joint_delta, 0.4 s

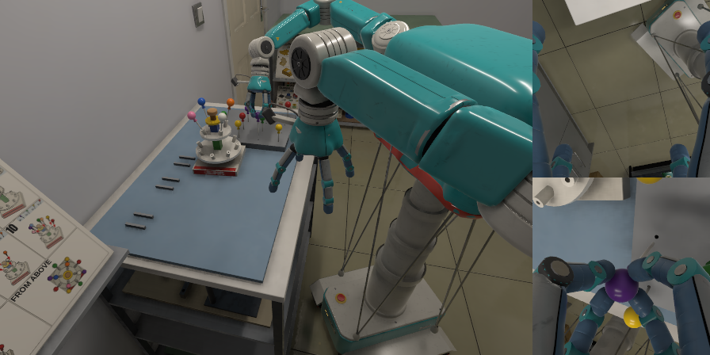R joints 59 97 -72 108 -62 52 -5, 422 -401 983, 20 41 -89, -91 -26 -32, 19, tips 0 -16 121, 16 0 121, 0 17 121, -16 0 121. L joints 98 48 -69 100 -74 96 -16, 429 128 1125, 0 0 -100, 0 -100 0, 126, tips 0 73 123, 73 0 123, 0 -73 123, -73 0 123. Torso joints 479. Base. Camera 593 505 1473, -16 -75 -64, -97 24 -4

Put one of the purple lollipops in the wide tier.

R536510527484522555550485t500516490i476500485m500476485r524500485 Lt500500500 B500500500
